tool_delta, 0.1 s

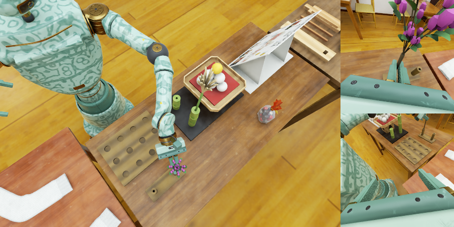R -591 616 314, 73 68 12, 19 -2 -98, 110. L 24 793 87, 24 56 -79, -96 -1 -29, 6. Base. Camera 945, 0 92 38, 100 0 0

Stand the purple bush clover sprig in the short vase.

R500500500 L507501495500500500501 B500500500
